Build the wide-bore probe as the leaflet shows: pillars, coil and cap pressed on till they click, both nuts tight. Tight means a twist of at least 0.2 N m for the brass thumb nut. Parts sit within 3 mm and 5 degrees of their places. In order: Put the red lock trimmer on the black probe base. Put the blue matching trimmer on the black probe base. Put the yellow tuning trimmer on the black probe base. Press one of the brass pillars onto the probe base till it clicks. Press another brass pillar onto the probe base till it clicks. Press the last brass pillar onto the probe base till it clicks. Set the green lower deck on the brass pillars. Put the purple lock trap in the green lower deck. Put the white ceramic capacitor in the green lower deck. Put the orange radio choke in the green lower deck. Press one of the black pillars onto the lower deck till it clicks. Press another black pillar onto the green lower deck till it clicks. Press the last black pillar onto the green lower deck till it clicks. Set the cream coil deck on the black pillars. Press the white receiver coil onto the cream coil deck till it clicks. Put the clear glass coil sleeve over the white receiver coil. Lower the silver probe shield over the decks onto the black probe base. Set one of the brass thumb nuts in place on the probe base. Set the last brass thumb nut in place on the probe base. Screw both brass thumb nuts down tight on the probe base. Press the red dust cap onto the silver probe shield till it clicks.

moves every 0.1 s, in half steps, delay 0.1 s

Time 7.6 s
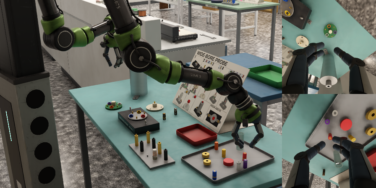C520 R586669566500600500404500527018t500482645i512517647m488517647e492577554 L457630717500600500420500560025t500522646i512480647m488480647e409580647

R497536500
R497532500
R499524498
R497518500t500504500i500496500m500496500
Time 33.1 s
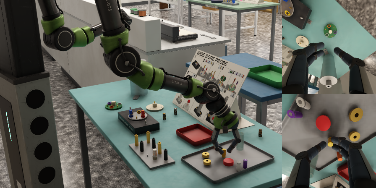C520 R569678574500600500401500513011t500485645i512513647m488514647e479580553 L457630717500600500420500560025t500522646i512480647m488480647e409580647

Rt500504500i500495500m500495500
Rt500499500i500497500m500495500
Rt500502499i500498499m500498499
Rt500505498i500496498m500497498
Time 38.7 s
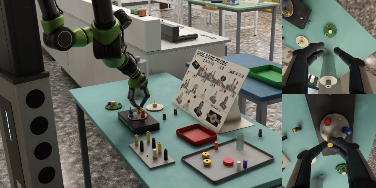C520 R488667667500600500406500465003t500489645i512508646m488509646e466575582 L457630717500600500420500560025t500522646i512480647m488480647e409580647

R499510496
hold
Rt500504499i500497499m500496499
hold
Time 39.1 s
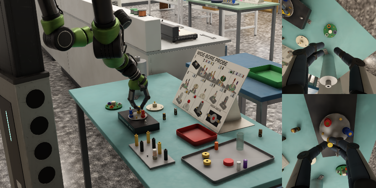C520 R488668667500600500406500466003t500489645i512508646m488509646e466575583 L457630717500600500420500560025t500522646i512480647m488480647e409580647

R500500497
hold
hold
hold
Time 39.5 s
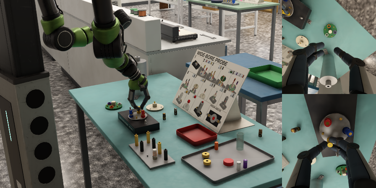C520 R488668667500600500406500465003t500489645i512509646m488510646e466575583 L457630717500600500420500560025t500522646i512480647m488480647e409580647

R499498496t500501500i500499500m500499500
R499496496t500499500i500501500m500501500
Rt500498500i500502500m500502500
Rt500496500i500504500m500504500
R499496498t500495500i500505500m500505500
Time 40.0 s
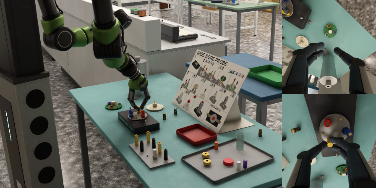C520 R488668667500600500406500465006t500487645i512510647m488511647e466575583 L457630717500600500420500560025t500522646i512480647m488480647e409580647

R499486498t500495500i500507500m500507500
R500474497m500504500
R502462489i500503500
R503456478
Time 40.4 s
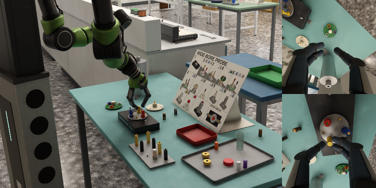C520 R488666667500600500406500465018t500482645i512517647m488517647e466575582 L457630717500600500420500560025t500522646i512480647m488480647e409580647

R507460452500498500500
R511470427
R516482401500496500500
R519488384500496500500
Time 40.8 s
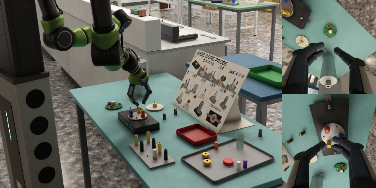C520 R489660659500600500406500465018t500482645i512517647m488517647e466579572 L457630717500600500420500560025t500522646i512480647m488480647e409580647

R520492373500496500500
R521492370500496500500
R520494369499496498500
R519494371499494498500
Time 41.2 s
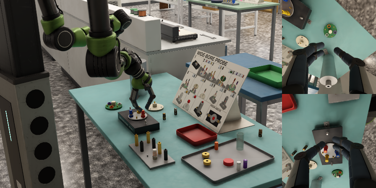C520 R493658638500600500407500462018t500482645i512517647m488517647e465582551 L457630717500600500420500560025t500522646i512480647m488480647e409580647

R518496373
R518498377500496500500
R516504391500496500500
R513512410
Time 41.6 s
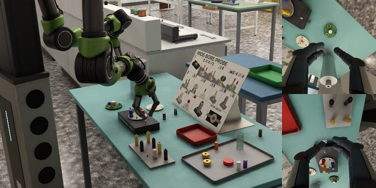C520 R497658617500600500408500460018t500482645i512517647m488517647e460580531 L457630717500600500420500560025t500522646i512480647m488480647e409580647

R508520440
R505524466
R501520484
R499510496
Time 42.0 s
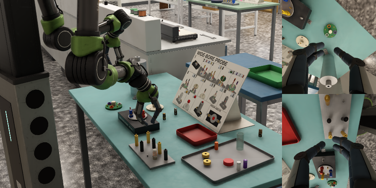C520 R498661607500600500409500459018t500482645i512517647m488517647e455578522 L457630717500600500420500560025t500522646i512480647m488480647e409580647

hold
hold
hold
hold
hold
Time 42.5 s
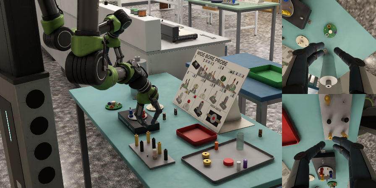C520 R498662607500600500409500459018t500482645i512517647m488517647e455578522 L457630717500600500420500560025t500522646i512480647m488480647e409580647

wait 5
R498500501
hold
hold
hold
R499518498
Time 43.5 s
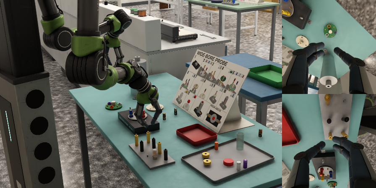C520 R498662607500600500409500459018t500482645i512517647m488517647e456578523 L457630717500600500420500560025t500522646i512480647m488480647e409580647

R497538500
R497546500
R497542500
R500532500
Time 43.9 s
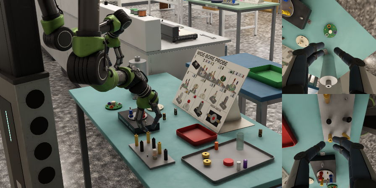C520 R498668607500600500409500459018t500482645i512517647m488517647e456578524 L457630717500600500420500560025t500522646i512480647m488480647e409580647

R500524500
R499518498
R499512498t500504500i500496500m500496500
R499508498i500495500m500495500
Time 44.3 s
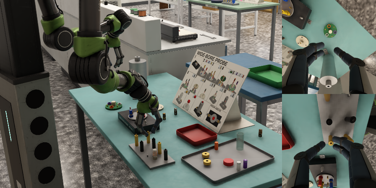C520 R498672607500600500409500459018t500482645i512517647m488517647e457579526 L457630717500600500420500560025t500522646i512480647m488480647e409580647

R499506498t500505500i500495500m500495500
Rt500505500i500495500m500495500
Rt500505500i500495500m500495500
Rt500505500i500495500m500495500
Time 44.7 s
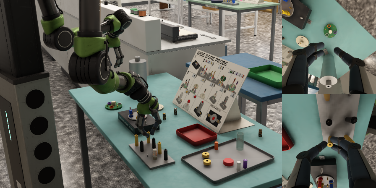C520 R498673607500600500409500459007t500487645i512512647m488512647e457579527 L457630717500600500420500560025t500522646i512480647m488480647e409580647

Rt500501499i500499499m500499499
Rt500504498i500496498m500496498
Rt500508496i500493497m500493497
R499492498t500510495i500492496m500492496
R499478498
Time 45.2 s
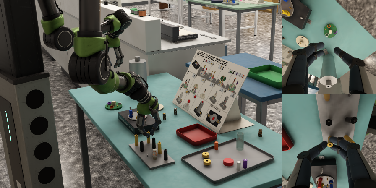C520 R498673607500600500409500459004t500489645i512510647m488510647e457579527 L457630717500600500420500560025t500522646i512480647m488480647e409580647

R498460501500498500500t500509496i500492497
R498442507500494500500m500493497
R495432516500490500500
R490432530500486500500
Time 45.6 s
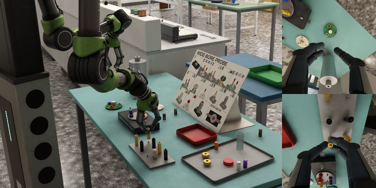C520 R498668608500600500409500458002t500490644i512510646m488509646e456578525 L457630717500600500420500560025t500522646i512480647m488480647e409580647

R485440544500484500500
R481448559500482500500
R477458577500480500500
R473466592500476500500
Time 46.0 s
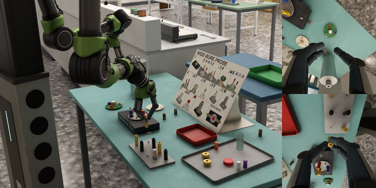C520 R496657614500600500413500450002t500490644i512510646m488509646e458579525 L457630717500600500420500560025t500522646i512480647m488480647e409580647

R469476605500472500500
R464484616500470500500
R461490626500468500500
R460494631501466502500
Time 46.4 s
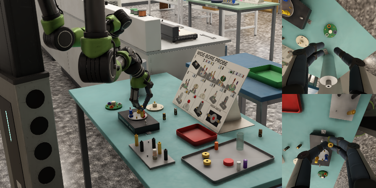C520 R491653631501600500422500437002t500490644i512510646m488509646e462581537 L457630717500600500420500560025t500522646i512480647m488480647e409580647

R459500630501466502500
R461506626501470502500
R467514609501474502500
R473524587501480502500
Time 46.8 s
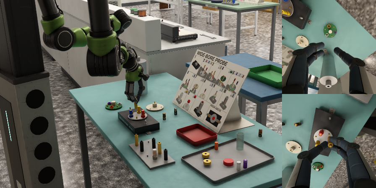C520 R484653653500600499436500423002t500490644i512510646m488509646e465581556 L457630717500600500420500560025t500522646i512480647m488480647e409580647

R481532559502486499500
R488534534502490499500
R495528514
R498516504
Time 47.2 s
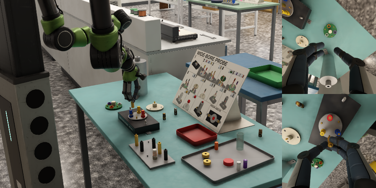C520 R481658666501600499444500417002t500490644i512510646m488509646e465579568 L457630717500600500420500560025t500522646i512480647m488480647e409580647

hold
Rt500508497i500491496
hold
hold
